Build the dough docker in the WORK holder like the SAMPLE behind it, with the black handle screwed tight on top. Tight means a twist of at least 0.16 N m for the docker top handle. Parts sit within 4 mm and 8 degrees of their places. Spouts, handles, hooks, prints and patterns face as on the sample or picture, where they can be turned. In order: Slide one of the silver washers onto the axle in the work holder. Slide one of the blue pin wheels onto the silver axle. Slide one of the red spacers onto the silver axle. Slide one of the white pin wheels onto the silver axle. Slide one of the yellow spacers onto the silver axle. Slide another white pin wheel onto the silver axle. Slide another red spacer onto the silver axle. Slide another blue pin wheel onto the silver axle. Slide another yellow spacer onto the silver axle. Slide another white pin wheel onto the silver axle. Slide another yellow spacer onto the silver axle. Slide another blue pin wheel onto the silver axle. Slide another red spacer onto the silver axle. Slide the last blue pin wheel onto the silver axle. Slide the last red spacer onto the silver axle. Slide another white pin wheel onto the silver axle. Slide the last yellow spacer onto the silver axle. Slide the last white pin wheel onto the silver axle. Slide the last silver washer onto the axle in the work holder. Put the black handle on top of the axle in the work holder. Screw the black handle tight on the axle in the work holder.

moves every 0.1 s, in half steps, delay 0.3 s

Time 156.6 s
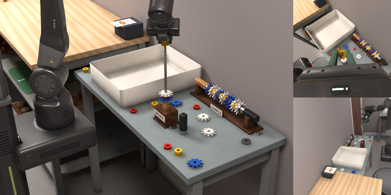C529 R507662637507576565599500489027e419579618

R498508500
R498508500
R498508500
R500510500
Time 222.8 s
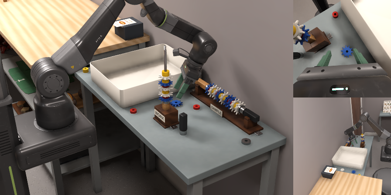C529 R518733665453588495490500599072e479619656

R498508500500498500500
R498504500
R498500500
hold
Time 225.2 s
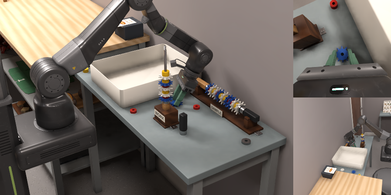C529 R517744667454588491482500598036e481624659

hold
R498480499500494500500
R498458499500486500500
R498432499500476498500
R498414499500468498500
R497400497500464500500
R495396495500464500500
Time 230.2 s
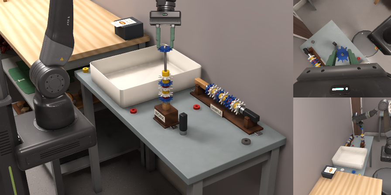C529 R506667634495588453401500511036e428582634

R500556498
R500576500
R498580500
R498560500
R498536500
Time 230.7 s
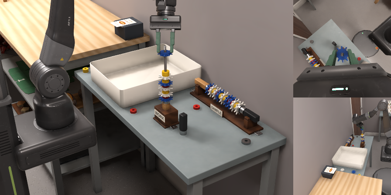C529 R507678633494588453401500511036e433583636

R498520499
R498510499502500500530
hold
hold
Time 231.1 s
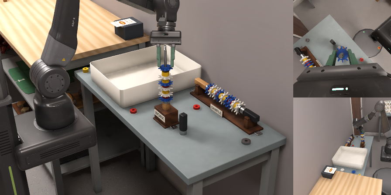C529 R507687634495588453401500511036e437585639

R498500500
hold
hold
R498498499
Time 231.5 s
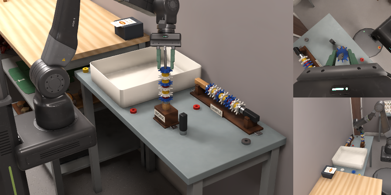C529 R506688634495589454401500511059e437585639

hold
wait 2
R505492519498492500500
R512484540496484499500
R521488552496476499500
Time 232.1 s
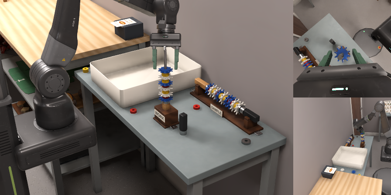C529 R506688633495589454401500511066e437585639

R529498557494468500500
R534508553492464500500
R539516548491464498478
R543528539491466496500
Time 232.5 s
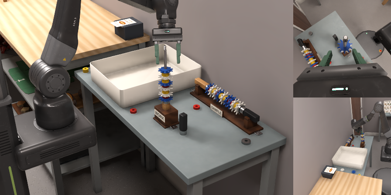C529 R512687646505586449401500490066e438586644

R545538532491466496500
R545548522491466496500
R543554514493464496500
R539558509495464495500
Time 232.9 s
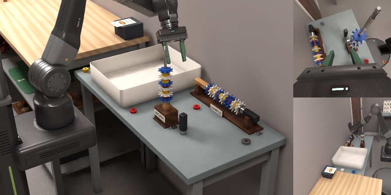C529 R522694654520582446407500464044e444591651

R536558505495464495500
R534556504495464495500
R529554501497464495500
R527552500499464496500
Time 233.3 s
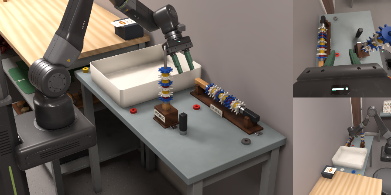C529 R530705656535579449418500443044e451596656

R525552502499464496500
R523550502499464496500
R519548503500466498500
R513544501500474498500
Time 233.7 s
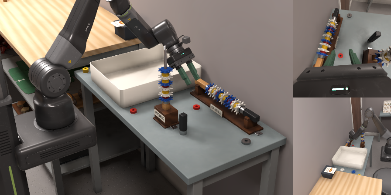C529 R537717657550576459436500423044e458601657

R506542500500484498500
R502552501500492500500
R500558500
R498548500
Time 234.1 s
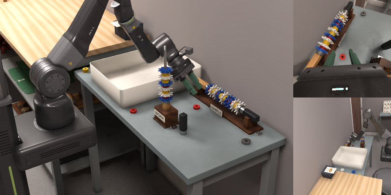C529 R540728657558575469453500412044e466606655

R498530499
R498516499
R500508498
hold
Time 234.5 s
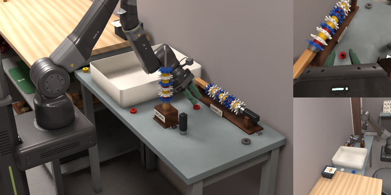C529 R540739657558575469454499411044e472612656

hold
R498498500
hold
R498502500
R500512500
R500520500
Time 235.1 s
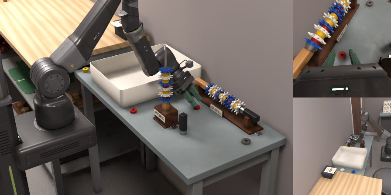C529 R540740657558576469454500411044e473613656

R500518498
R498510499
R498504500
hold
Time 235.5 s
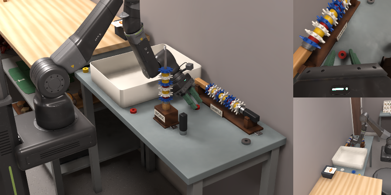C529 R541743657558576469454500411044e476616657

hold
R498498499502500500475
hold
hold
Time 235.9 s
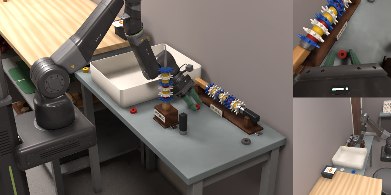C529 R540744658558576470454500411044e476616657

hold
hold
hold
hold
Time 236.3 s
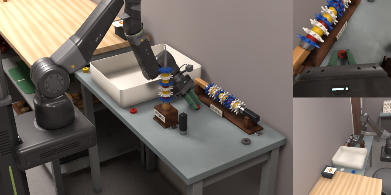C529 R540744657558576470454500411027e476616657

R500500500500500500490
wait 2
R498472499
R495442497
R488414493500502498500
R485400489498504499500
R482394486498506499500
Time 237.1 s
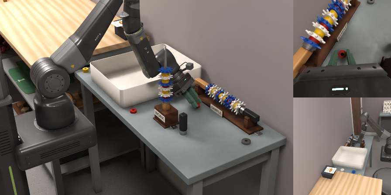C529 R540738657558576470454500411027e472612656

R478394485498508499500
R480392486497508497500
R485392489
R487392489500504498500
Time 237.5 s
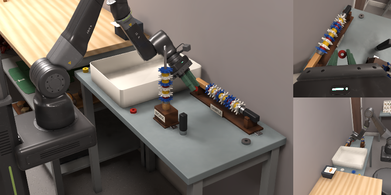C529 R536712654558575466450500414027e456597651

R484394487
R480394484
R474396480500504500500
R467400473
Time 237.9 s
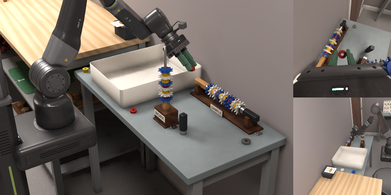C529 R533692652558574465448501415027e439587644

R459406469498504500500
R445416460500506502500
R435432454500508502500
R432460451500508502500
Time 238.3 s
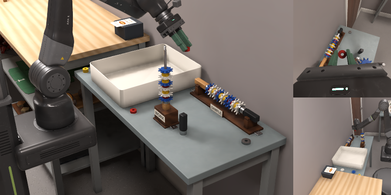C529 R525668646557574464446500416027e423580634

R439484453500506502500
R454502464500504502500
R472510478500504502500
R487512491
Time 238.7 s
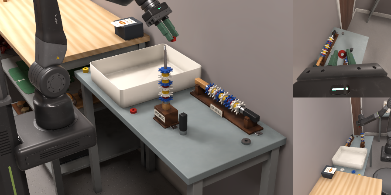C529 R512660637554575462442500418027e406577623

R495508497
hold
hold
hold
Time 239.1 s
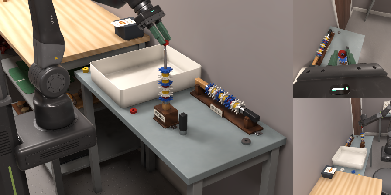C529 R508662634553576461441500419027e404577621

hold
hold
R500502500
hold
R500500500
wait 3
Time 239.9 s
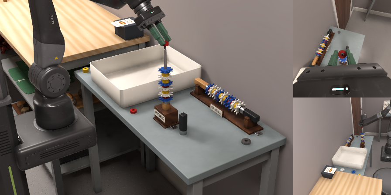C529 R508662634553576461441500419027e404577621

R500502500
R500504500
R500506500
R498508500
R498508500
R500508500
R500508500
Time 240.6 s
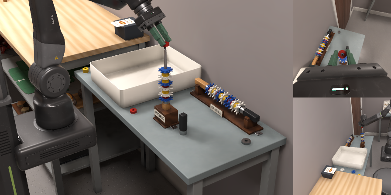C529 R508664634553576461441500420027e405577622

R500508500
R500508500
R500510500
R498510500
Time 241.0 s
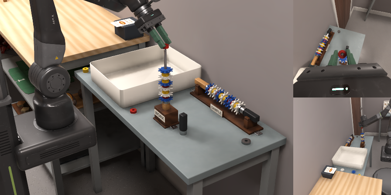C529 R508666634553576461441500419027e406577622

R498508500
R500504500
hold
hold
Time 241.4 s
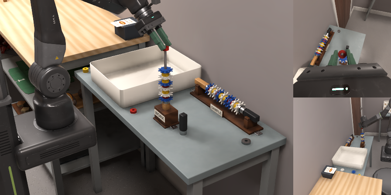C529 R508668634553575461441500419027e407577623

R500524500
R500552500
R500568500
R498568499
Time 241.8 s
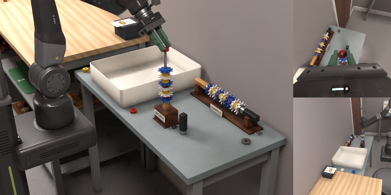C529 R508669634553575461441500419027e408577624

R498552499
R498532500
R498518500
R500508500500500500515
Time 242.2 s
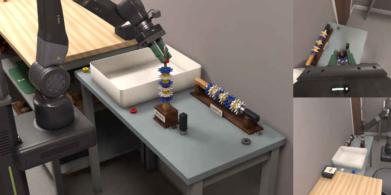C529 R508683634553575461441500419027e416579629

R500504498
hold
hold
hold
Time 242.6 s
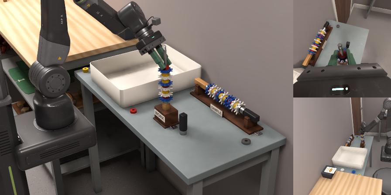C529 R508686634553575461441500419028e418579630

hold
R483496521502502501530
R464496544505506505500
R451502566506510509500
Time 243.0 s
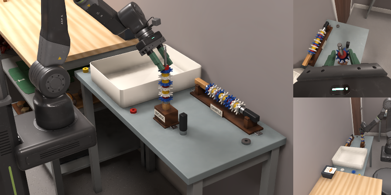C529 R508687634553575461441500419042e418579630

R444512582509512512500
R442518589509514512500
R442520591509514512500
R442520591511512512500
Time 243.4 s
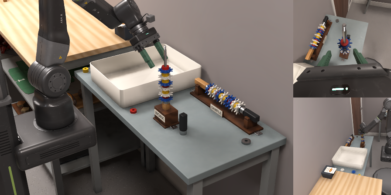C529 R498687648546580462435500424072e416579633

R442520591511512512500
R444520590511512512500
R444522590511512512500
R444520590513512511500
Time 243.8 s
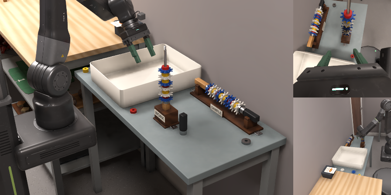C529 R486692668536586464428500430072e416580642

R445520592513510511500
R447520592511510510500
R447520592511510510500
R447522592513512509500
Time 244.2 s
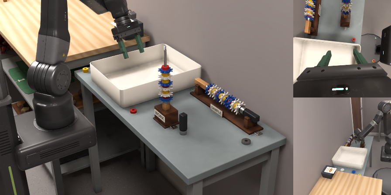C529 R473697691525592469422500437072e416583651

R446522590513512509500
R446522590513510509500
R447522592515512509500
R449524591515512509500
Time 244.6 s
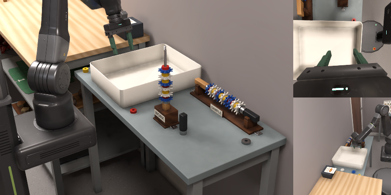C529 R462701709518595474418500443072e416587663

R450526589515512509500
R450532587515514509500
R449538585515516509500
R452548580516518506500
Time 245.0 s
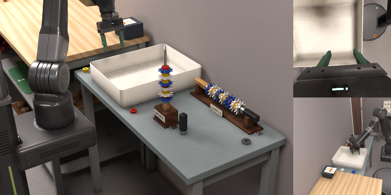C529 R450708732509598484412500452072e414592674

R457558575516518506500
R464572563514518507500
R473584548514516505500
R483586529511512503500
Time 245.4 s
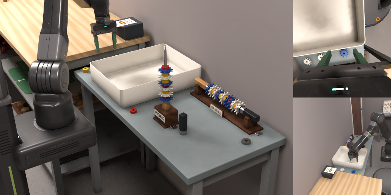C529 R439719750502600494407500464072e412600686

R491578515507508502500
R497556505
R500536500
R500518498502500500500
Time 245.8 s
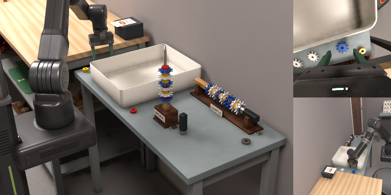C529 R436736756500600499404500472072e412610697

R500508498
R500502498
hold
hold
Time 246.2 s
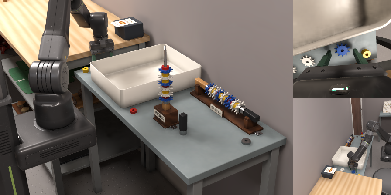C529 R436741756500600500404500472072e412613699

hold
hold
R499498496
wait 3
R499510496
R499520496
R500520498
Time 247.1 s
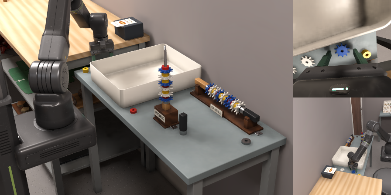C529 R436742756500600500404500472072e412613699

R500510498
R500502498
hold
R500498498500500500475
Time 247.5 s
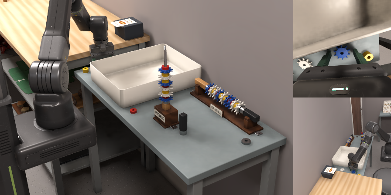C529 R436745756500600500404500472072e412615701

hold
hold
hold
hold
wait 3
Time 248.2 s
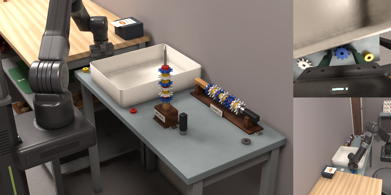C529 R436746756500600500404500472054e412615701

R500474498
R499444496500498500490
R497418495502496500500
R493404489500492500500
R496400474500488500500
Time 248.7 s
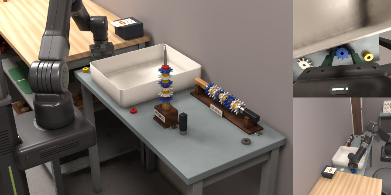C529 R436742756500600500404500472054e412612698

R504404460502486501500
R520414448502488501500
R530422439500492500500
R537430433500494500500
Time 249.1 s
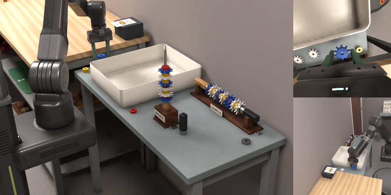C529 R436719751500600501407500464054e410599685

R540434430
R546438427
R548440426498498500500
R547444424
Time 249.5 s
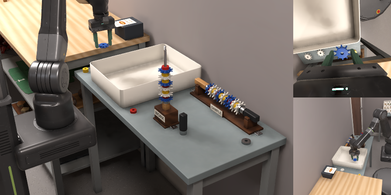C529 R443703737499600502409500459054e412589668

R547446424
R549448424
R550452421
R552454421500498498500
